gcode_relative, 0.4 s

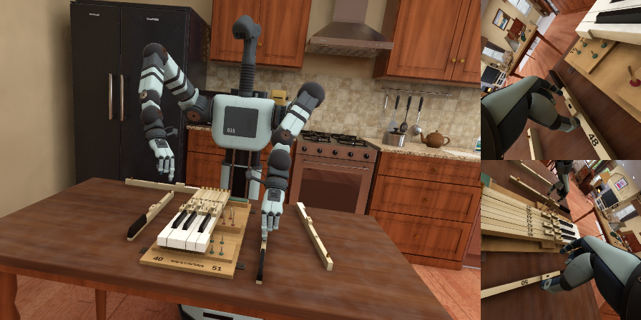R 512 -177 128, 0 1 -100, 71 70 0, 43, tips 12 1 104, 13 77 105, 6 36 62, -8 33 56. L 642 162 50, 0 0 -100, -100 1 0, 37, tips 12 -5 104, 12 -72 105, 6 -37 63, -9 -34 56. Base. Camera 1372 159 410, -97 -11 -23, -14 99 10

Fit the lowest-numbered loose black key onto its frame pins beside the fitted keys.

T1 G91 G1 X0.0 Y0.0 Z0.0 A0.0 B0.0 C0.0 S42.3
T2 G91 G1 X0.1 Y0.0 Z-13.0 A0.0 B0.0 C0.0 S19.3
T2 M100 (thumb) 0.0 -6.5 0.1
T2 M100 (index) 0.0 6.5 0.0
